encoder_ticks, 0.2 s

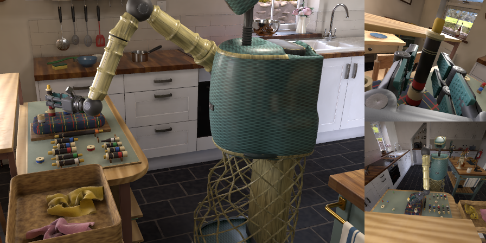R joints 130 -6 8 104 50 75 159, 902 -252 159, 78 -62 0, -62 -78 1, 35. Torso joints 589. Base. Camera 724 1599 741, -22 -91 -36, -97 23 1
3525,1984,2139,3236,2617,2903,3856,35,589,0,0,2048

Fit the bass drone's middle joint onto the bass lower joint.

3547,2013,2180,3272,2609,2909,3822,43,590,0,0,2048
